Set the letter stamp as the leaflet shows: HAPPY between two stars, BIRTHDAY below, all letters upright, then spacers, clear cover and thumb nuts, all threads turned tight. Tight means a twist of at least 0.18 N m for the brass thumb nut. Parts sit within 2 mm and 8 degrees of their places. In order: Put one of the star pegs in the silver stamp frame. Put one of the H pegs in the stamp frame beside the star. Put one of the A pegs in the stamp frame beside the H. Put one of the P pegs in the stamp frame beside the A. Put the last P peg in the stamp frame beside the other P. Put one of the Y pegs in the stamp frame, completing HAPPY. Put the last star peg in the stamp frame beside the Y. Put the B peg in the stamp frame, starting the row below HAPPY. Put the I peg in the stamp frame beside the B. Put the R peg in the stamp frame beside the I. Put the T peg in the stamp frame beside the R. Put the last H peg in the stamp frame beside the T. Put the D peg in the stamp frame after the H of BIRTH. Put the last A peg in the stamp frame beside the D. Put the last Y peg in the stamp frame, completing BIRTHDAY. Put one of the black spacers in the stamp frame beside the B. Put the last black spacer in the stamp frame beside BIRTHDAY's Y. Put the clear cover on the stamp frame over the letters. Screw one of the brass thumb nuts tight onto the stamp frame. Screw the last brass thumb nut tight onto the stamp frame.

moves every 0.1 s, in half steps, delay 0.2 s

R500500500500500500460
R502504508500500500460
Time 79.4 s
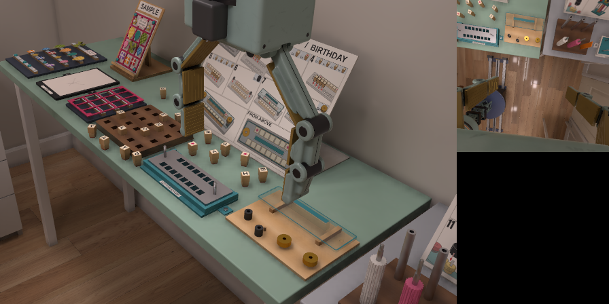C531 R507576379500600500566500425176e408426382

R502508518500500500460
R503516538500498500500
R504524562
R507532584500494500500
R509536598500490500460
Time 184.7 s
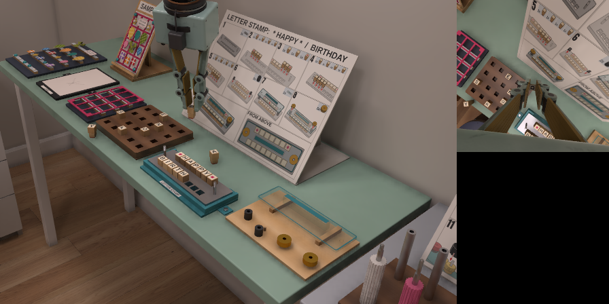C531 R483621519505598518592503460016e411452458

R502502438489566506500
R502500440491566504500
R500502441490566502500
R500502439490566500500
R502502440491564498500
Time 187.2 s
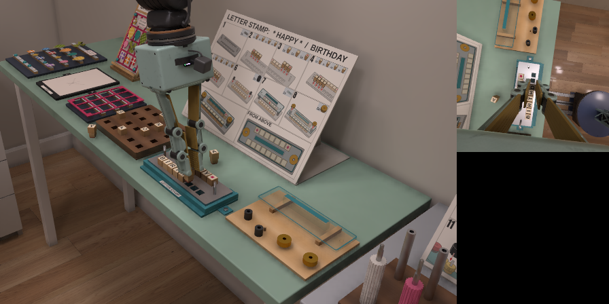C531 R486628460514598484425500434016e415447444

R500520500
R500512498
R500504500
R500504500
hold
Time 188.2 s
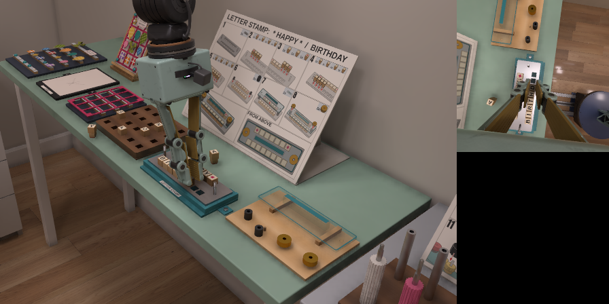C531 R486634460514598483424500435021e417451445

R500492500
R500482500
R504470509500490502500
R512466528499472506500
R518472541500456512500
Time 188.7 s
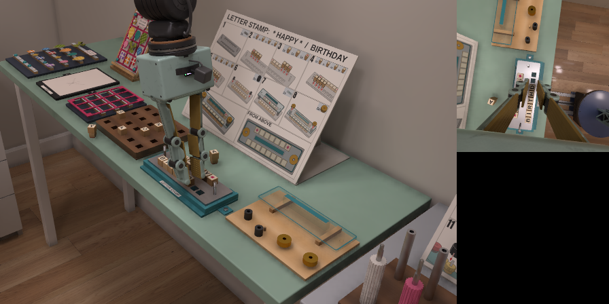C531 R486631460514598484425500434024e417450445

R521488543501448514500
R520500541503444514500
R519502543503442514500
R521500543504442511500
R521502545506440511500
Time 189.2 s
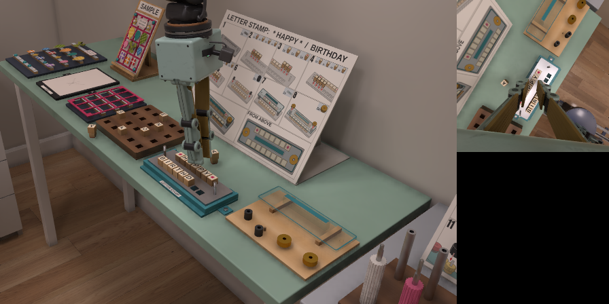C531 R490627471509599489462493408024e417450446

R519502543506438511500
R519502545508438511500
R522500547510442508500
R524502548509448506500
R518506541507464503500
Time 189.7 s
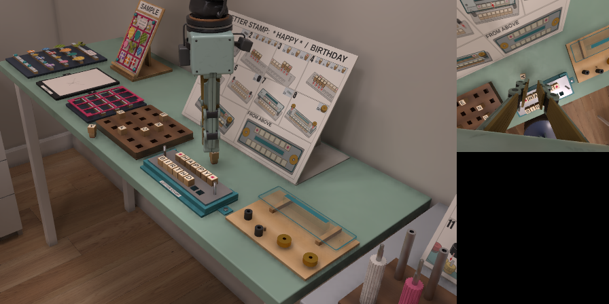C531 R496626484502600496521496402024e421457449

R511512526504484501500
R505516513
R503512504
hold
R500502500
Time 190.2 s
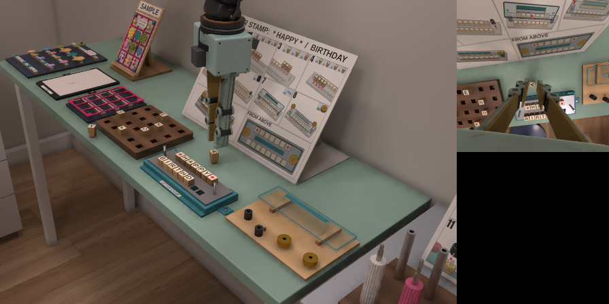C531 R499629492499600499542500409024e424463452

hold
hold
R500508500
R500518500
R500526500
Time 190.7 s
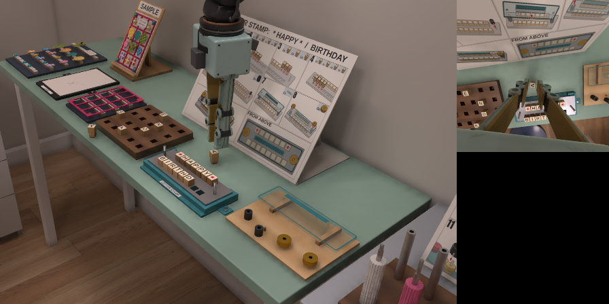C531 R499630492500600500542500409024e424464451

R500526500
R500520500
R500512500
hold
hold
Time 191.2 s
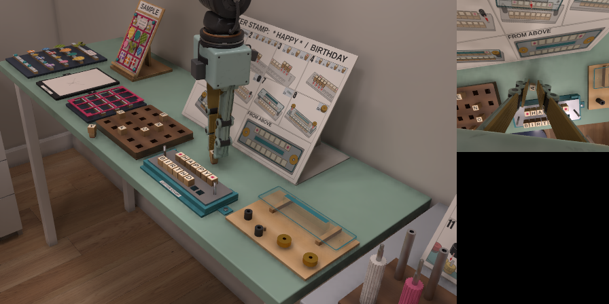C531 R499635492499600500542500409024e426467453

R500500500
hold
R500500500500500500489
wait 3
R500500500500500500495
hold
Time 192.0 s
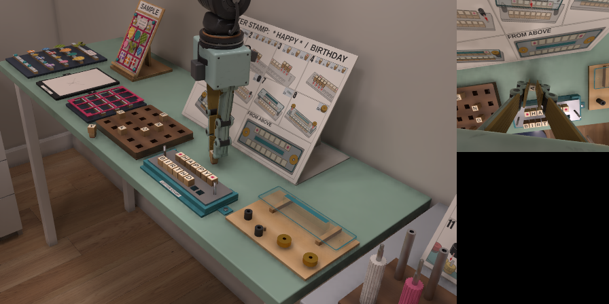C531 R499636492500600500542500409016e426467453

R500498500
R500486500
R500470498500502500500
R496446491500512500500
R493434477500526500500
R489448455500550502500
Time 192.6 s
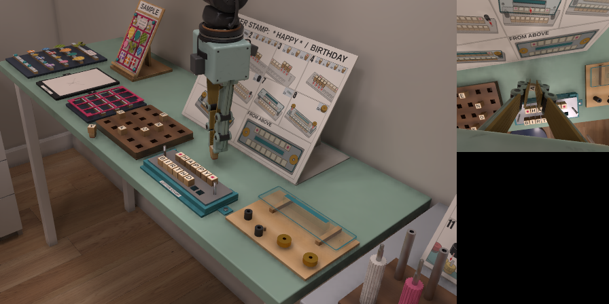C531 R499631491500600500540500408016e425465452

R483476434498572502500
R481494424498582502500
R477498423498584502500
R479500423498582502500
R479502425498578502500
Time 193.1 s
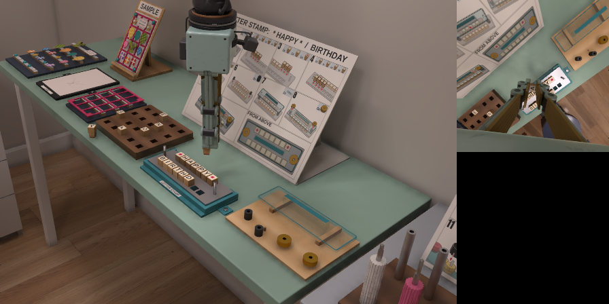C531 R495622476501600501481501402016e420453442

R480502429498568502500
R482506438498554502500
R488516460496530503500
R494522481496512501500
R499522494
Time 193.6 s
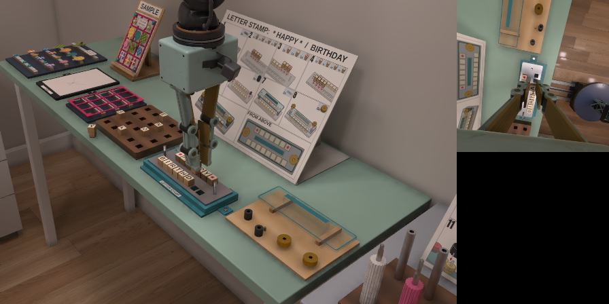C531 R490623457500600501426501433016e420447431

R500514498
hold
hold
R500500500
hold
R500502500
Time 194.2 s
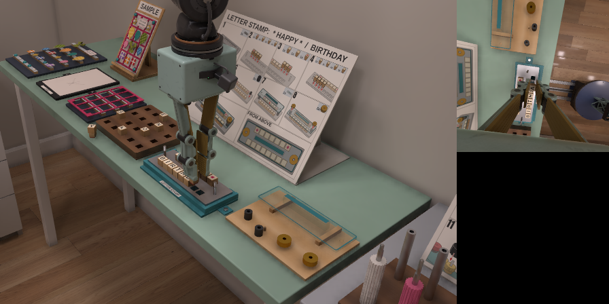C531 R489627455500600500424500435016e422449431

R502512500
R502522500
R500528500
R500526500
R500520500
R500514500
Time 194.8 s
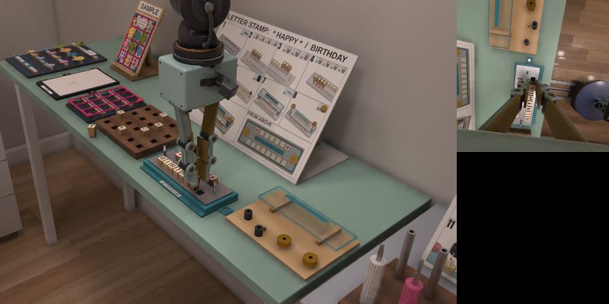C531 R490631455500600499424499435016e424452431

hold
R500502500
hold
hold
R500502500500500500510
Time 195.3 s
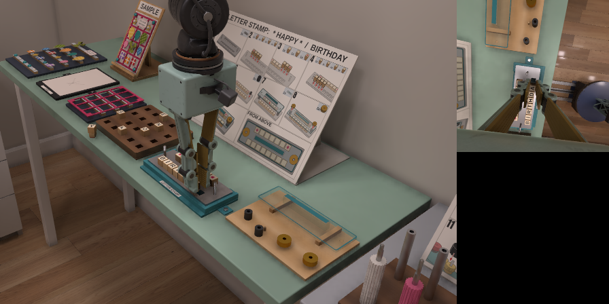C531 R490634455500600500424500435016e425453432

R500502500500500500508
hold
hold
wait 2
R500492500
R500482500
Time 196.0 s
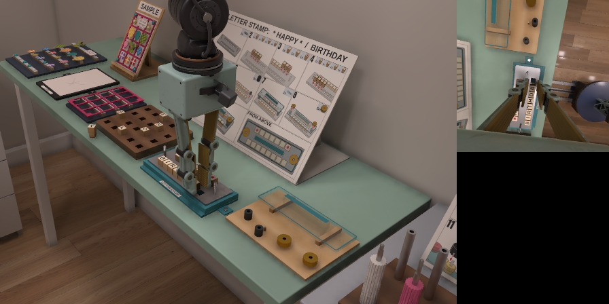C531 R490634455500600500424500435024e425454432

R491468508500498500500
R476458523500496502500
R454462544500490500500
R431480563500482500500
R417498576500474502500
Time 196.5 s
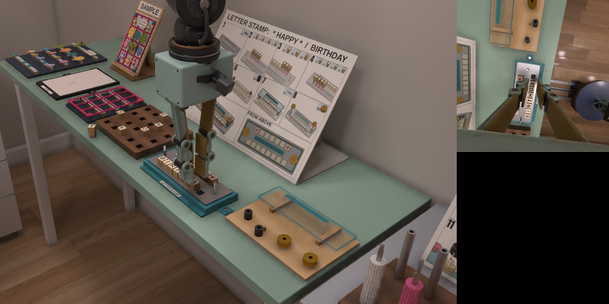C531 R487628458500600500425500433024e421449432

R416502578498468502500
R415500576500468502500
R416500578500468502500
R415498576500466502500
R416500578501466504500
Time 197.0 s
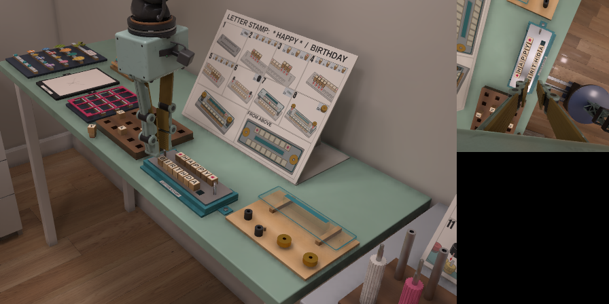C531 R468626475501600499442500419024e409442446

R415500576501468504500
R416502578503468504500
R416500578503468504500
R417500576503472504500
R424500570503478504500
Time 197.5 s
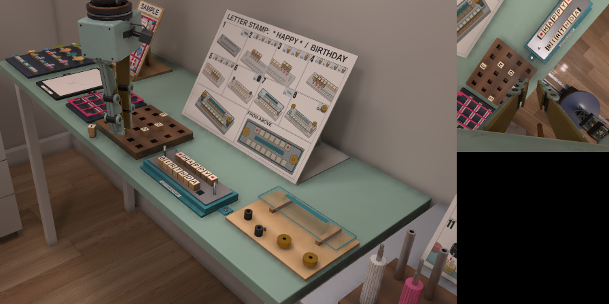C531 R442625498501600499473500404024e395439461

R436500558501486504500
R457506539501494504500
R478516523503498504500
R492520510
R498514502
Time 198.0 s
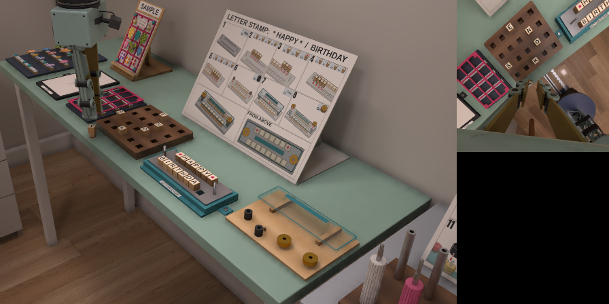C531 R423626514501600499490499400024e383438474

R500508500
R502502498
hold
hold
hold
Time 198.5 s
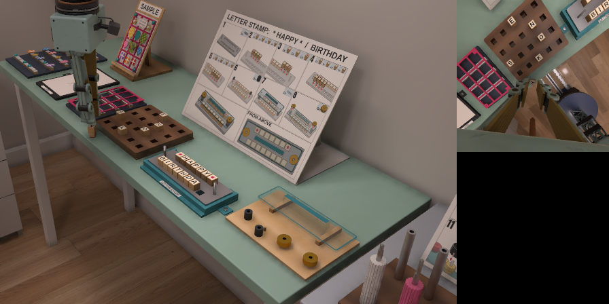C531 R422629516500600500491500400024e384440475

R500510500
R502520500
R502526500
R500524500500502500500
R500518500
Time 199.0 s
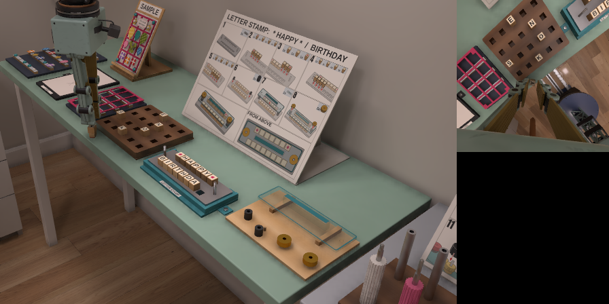C531 R422630516500600500491500400024e385442476

R500514500
hold
hold
hold
hold
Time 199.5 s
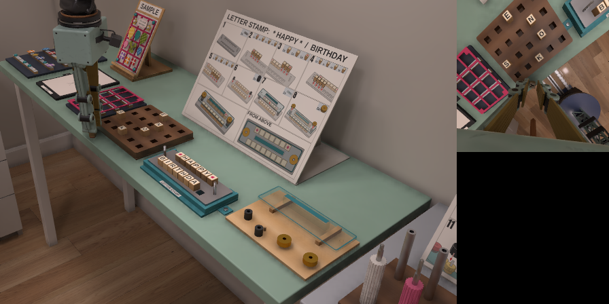C531 R422636516499600500490500401024e387445478

R500500500500500498489
hold
R500500500500500500500
hold
R500498500
